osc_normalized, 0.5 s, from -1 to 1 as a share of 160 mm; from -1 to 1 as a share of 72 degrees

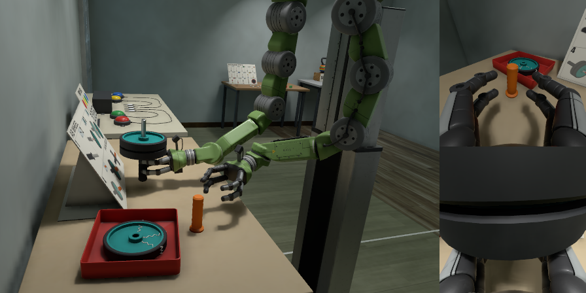R 612 -126 83, 99 -3 -12, -3 -100 0, 23, tips 19 -19 146, 18 19 146, -18 20 146, -18 -20 146. L 435 151 103, 82 54 -20, 55 -83 0, 58, tips 18 40 147, 18 -34 146, -18 -34 146, -18 33 146. Base. Camera 737 1020 536, -32 -90 -31, -95 31 7

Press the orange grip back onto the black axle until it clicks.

[0.000, 0.000, 0.000, 0.000, 0.000, 0.000, 0.87, 0.000, 0.000, 0.000, 0.000, 0.000, 0.000, 0.000, 0.000, 0.000, 0.000, 0.000, 0.000, 0.014, 0.013, -0.039, 0.000, 0.000, 0.000, 0.11, 0.000, 0.013, 0.003, 0.000, -0.081, 0.014, 0.000, -0.080, 0.014, 0.000, 0.086, 0.014, 0.000, 0.000, 0.000]
